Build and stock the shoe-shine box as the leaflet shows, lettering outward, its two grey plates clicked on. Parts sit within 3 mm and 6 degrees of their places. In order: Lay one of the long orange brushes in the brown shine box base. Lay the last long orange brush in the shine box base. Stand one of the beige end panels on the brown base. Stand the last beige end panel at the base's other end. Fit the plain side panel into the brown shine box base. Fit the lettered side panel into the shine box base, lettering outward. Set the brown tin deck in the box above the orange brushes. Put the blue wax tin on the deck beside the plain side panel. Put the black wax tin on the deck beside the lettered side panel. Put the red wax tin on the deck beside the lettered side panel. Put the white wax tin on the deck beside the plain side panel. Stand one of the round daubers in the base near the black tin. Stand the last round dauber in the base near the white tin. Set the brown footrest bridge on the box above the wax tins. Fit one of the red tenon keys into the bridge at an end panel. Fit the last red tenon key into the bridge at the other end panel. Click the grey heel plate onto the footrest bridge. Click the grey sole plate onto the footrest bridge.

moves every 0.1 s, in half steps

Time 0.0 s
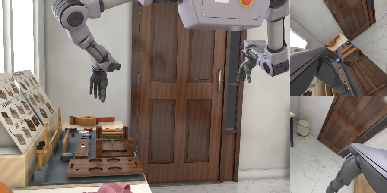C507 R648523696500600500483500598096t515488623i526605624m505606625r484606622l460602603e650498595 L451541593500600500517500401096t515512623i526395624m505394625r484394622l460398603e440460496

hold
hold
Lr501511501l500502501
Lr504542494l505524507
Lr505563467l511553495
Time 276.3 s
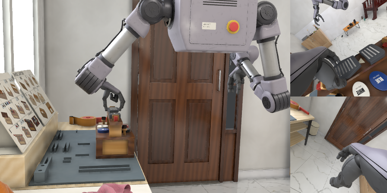C507 R618534643500600500483500599061t515509624i524585625m505584625r489540566l473538559e636534557 L461557616503600495401502483049t515486624i523421626m505422625r488457555l472460551e447517539

L500506500
L502506499
L500506500
L500504500
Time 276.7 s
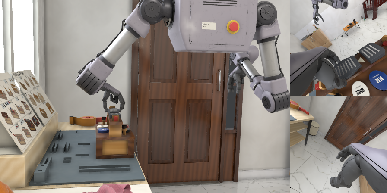C507 R618534643500600500483500599061t515509624i524585625m505584625r489540566l473538559e636534557 L461558616503600495401502483049t515486624i523421626m505422625r488457555l472460551e448517539

L500502500
hold
hold
hold
L500502500t505457486i498522495m500521493r500500501
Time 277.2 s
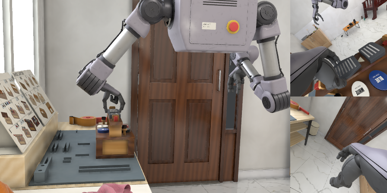C507 R618534643500600500483500599061t515509624i524585625m505584625r489540566l473538559e636534557 L461559616502600495401502483049t515486624i523421626m505422625r488457556l472460551e449518539

L500504500t508440470i497533490m500531487
L500504500t508439469i497534490
L500504500t509439468i497535489m500533487
L500506500m500533486
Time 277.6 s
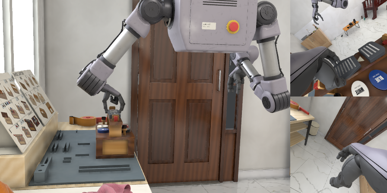C507 R618534643500600500483500599061t515509624i524585625m505584625r489540566l473538559e636534557 L461560616502600495401501483048t514484624i523421625m505422625r488457556l472460551e449518539

L500508500t510439467r500500499
L500510500
L502516499
L500520497
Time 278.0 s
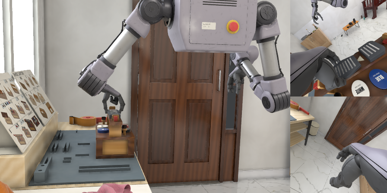C507 R618534643500600500483500599061t515509624i524585625m505584625r489540566l473538559e636534557 L461560617502600496401501484048t514484624i523421625m505423625r488457556l472460551e450519539

L502524496
L502526496
L502528496
hold
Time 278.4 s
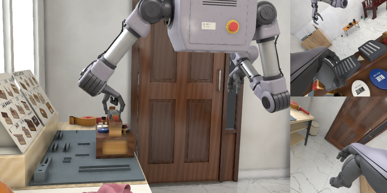C507 R618534643500600500483500599061t515509624i524585625m505584625r489540566l473538559e636534556 L461561617503600496401502484047t514485624i523422625m505424624r488457555l472460551e450519539

hold
Lt509438468
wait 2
L501516494
L501510494
L499504496
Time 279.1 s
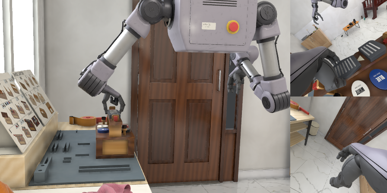C507 R618534643500600500483500599061t515509624i524585625m505584625r489540566l473538559e636534557 L461561617503600496401502483047t513486624i523422625m505424624r488457555l472460551e450519539

L499498496
L500496497
L499494498
hold
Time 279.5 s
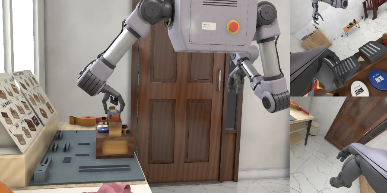C507 R618534643500600500483500599061t515509624i524585625m505584625r489540566l473538559e636534557 L461560616503600495401502483048t513486624i523423625m505424624r488457555l472460551e449518539

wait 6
L498500501t504464491i499518497m500517496
L498502501t500499500i500501500m500501500
Lt500501500i500499500m500501500
Lm500499500
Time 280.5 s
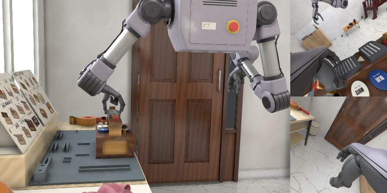C507 R618534643500600500483500599061t515509624i524585625m505584625r489540566l473538559e636534557 L461561616503600496401502483052t513488624i523421625m505422625r488457555l472460551e450518539

Lt500499500
Lt500500499i500499500m500499500
Lt500503499i500496500m500496500r500500501
Lt501507500i501491500m500491500r500502505l500501504
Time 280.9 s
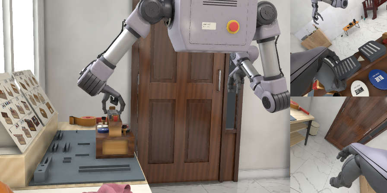C507 R618534643500600500483500599061t515509624i524585625m505584625r489540566l473538559e636534557 L461561616503600495401502483055t513489623i524419625m505420625r488457556l472460551e450518539

Lt502503501i501494500m500493500r500503506l501502505
L502490499t502502501i501494500m500493500r500502507l501502506
L500474500t501502500i500495500m500494500r500501505l500501504
L498450501t500502500i500497500m500496500r500500504l500500503
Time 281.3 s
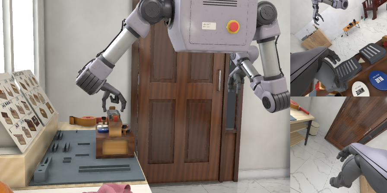C507 R618534643500600500483500599061t515509624i524585625m505584625r489540566l473538559e636534557 L461557616502600495401502483070t515494624i525409626m505409625r489460564l473462558e448517539

L498428501m500499500l500500502
L500406500i500502500m500502500
L500394500m500503500
L500394500t500499500i500503500
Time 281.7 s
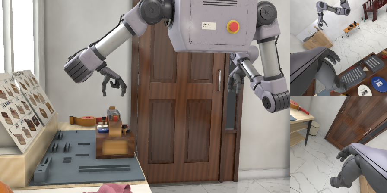C507 R618534643500600500483500599061t515509624i524585625m505584625r489540566l473538559e636534557 L461539616502600496401501483070t515495624i524410625m505411625r489460566l473462559e437506539

L500406500
L500430500i500501500
L500456500
L500476500
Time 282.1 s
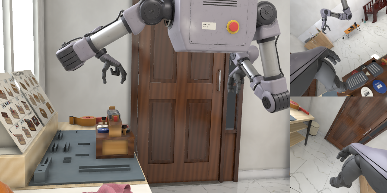C507 R618534643500600500483500599061t515509624i524585625m505584625r489540566l473538559e636534557 L461522616502600496401501483068t515495624i524412625m505412625r489460566l473462559e429495540

hold
hold
hold
hold
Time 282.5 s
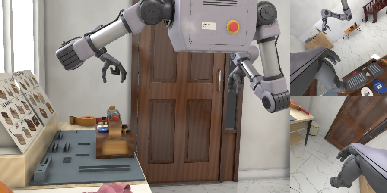C507 R618534643500600500483500599061t515509624i524585625m505584625r489540566l473538559e636534557 L461522616502600495401502483068t515495624i524412625m505412625r489460566l473462559e429494540

hold
hold
hold
hold
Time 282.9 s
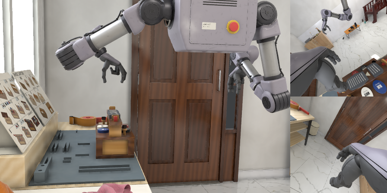C507 R618534643500600500483500599061t515509624i524585625m505584625r489540566l473538559e636534557 L461522616502600495401502483068t515495624i524412625m505412625r489460566l473462559e429494540

done
